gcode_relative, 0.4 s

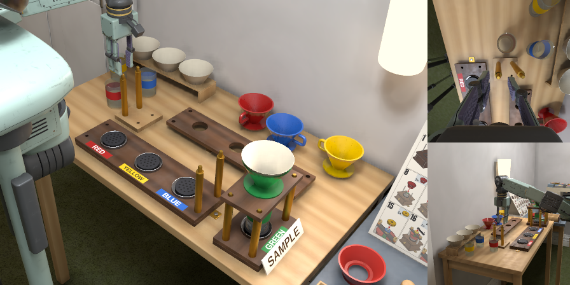R 618 190 187, 0 1 -100, 100 -4 0, 36. Base. Camera -180 -765 906, 62 48 -62, 65 -76 6

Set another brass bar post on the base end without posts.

G91 G1 X0.1 Y0.1 Z-48.7
